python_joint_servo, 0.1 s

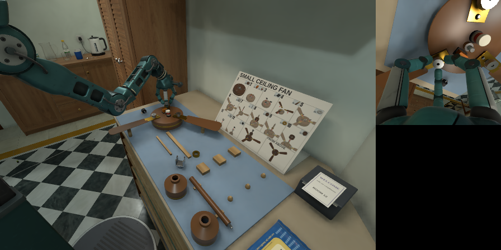R joints 2 37 81 -15 -81 -159, 624 -50 94, 0 0 -100, -90 44 0, 28, tips 0 -22 151, 19 11 151, -19 11 152. Torso joints 701. Base. Camera -99 -572 566, 72 39 -58, 46 -89 -2
arm.servo_j([0.041, 0.647, 1.408, -0.265, -1.411, -2.770])
arm.gripper.move(0.028)
arm.move_thumb(0.000, -0.022, 0.151)
arm.move_index(0.019, 0.011, 0.151)
arm.move_middle(-0.019, 0.011, 0.152)
torso.move(0.701)
base.move(0.000, 0.000, 0.000)

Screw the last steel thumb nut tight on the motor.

arm.servo_j([0.057, 0.639, 1.423, -0.179, -1.390, -2.893])
arm.gripper.move(0.031)
arm.move_thumb(0.000, -0.024, 0.152)
arm.move_index(0.020, 0.011, 0.151)
arm.move_middle(-0.021, 0.012, 0.152)
